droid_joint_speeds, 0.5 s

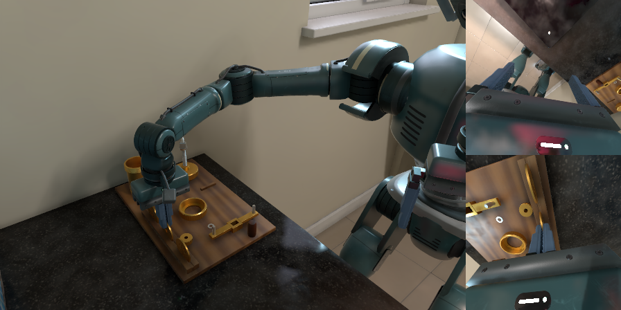R joints 81 50 -85 74 84 -87 -65, 547 -350 71, 1 -1 -100, 100 -1 1, 2. L joints 120 36 -93 126 -62 88 -63, 307 98 248, 1 0 -100, 48 -88 0, 110. Torso joints 373. Base. Camera 758 184 586, -51 -68 -52, -80 60 -1

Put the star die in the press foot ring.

[0.00, 0.23, 0.15, 0.29, 0.03, 0.08, 0.80, 1.00, 0.00, 0.00, 0.00, 0.00, 0.00, 0.00, 0.00, 0.00, 0.000, 0.000, 0.000, 0.000]
